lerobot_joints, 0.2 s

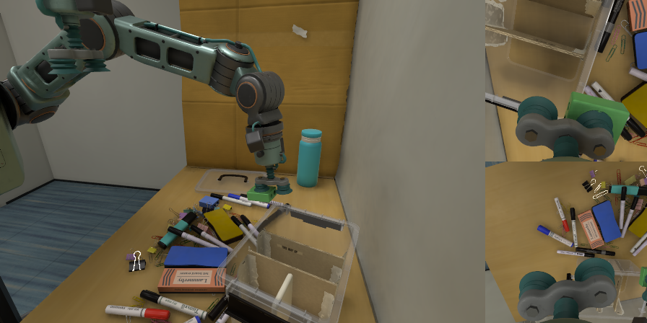R joints 153 -6 45 76 58 -73 -13, 505 -22 1144, 0 0 -100, 0 100 0, 40. L joints 120 -10 -10 55 -28 -52 101, 729 145 914, 16 -7 -98, -94 30 -18, 0. Torso joints 563. Camera 763 -299 1157, -19 91 -38, 98 20 -1
{"right_j1.pos": 153.2, "right_j2.pos": -6.4, "right_j3.pos": 45.3, "right_j4.pos": 75.7, "right_j5.pos": 58.1, "right_j6.pos": -72.8, "right_j7.pos": -13.1, "right_grip.pos": 100, "left_j1.pos": 120.0, "left_j2.pos": -10.2, "left_j3.pos": -9.8, "left_j4.pos": 54.6, "left_j5.pos": -27.7, "left_j6.pos": -52.4, "left_j7.pos": 101.2, "left_grip.pos": 0, "t1.pos": 563.4}

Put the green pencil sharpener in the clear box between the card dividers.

{"right_j1.pos": 153.2, "right_j2.pos": -6.4, "right_j3.pos": 45.2, "right_j4.pos": 75.6, "right_j5.pos": 58.1, "right_j6.pos": -72.9, "right_j7.pos": -13.2, "right_grip.pos": 100, "left_j1.pos": 117.4, "left_j2.pos": -13.7, "left_j3.pos": -9.3, "left_j4.pos": 49.2, "left_j5.pos": -26.6, "left_j6.pos": -49.6, "left_j7.pos": 104.9, "left_grip.pos": 0, "t1.pos": 563.3}
